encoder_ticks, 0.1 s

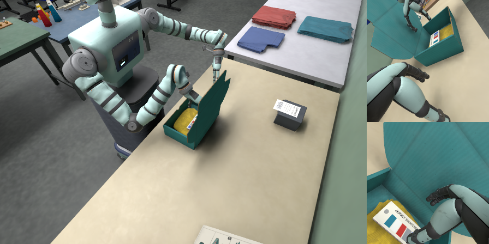R joints 49 12 -31 110 60 -143 105, 507 -46 909, 1 0 -100, 100 -9 1, 70, tips 13 -2 105, 18 81 105, 4 81 105. L joints 32 55 -14 106 109 -89 -4, 478 247 879, -1 -4 -100, -46 89 -3, 79, tips 12 7 104, 18 -83 106, 3 -86 106. Torso joints 217. Base. Camera 750 -586 1579, -32 52 -79, 88 47 -4
2611,2186,1696,3299,2735,426,3248,70,13,-2,105,18,81,105,4,81,105,2406,2677,1892,3258,3284,1035,2007,79,12,7,104,18,-83,106,3,-86,106,217,0,0,2048

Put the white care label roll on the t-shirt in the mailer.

2611,2187,1695,3299,2734,428,3247,71,13,-2,105,18,81,106,4,81,105,2389,2672,1920,3224,3299,1013,1952,79,12,7,104,19,-85,105,3,-86,105,217,0,0,2048
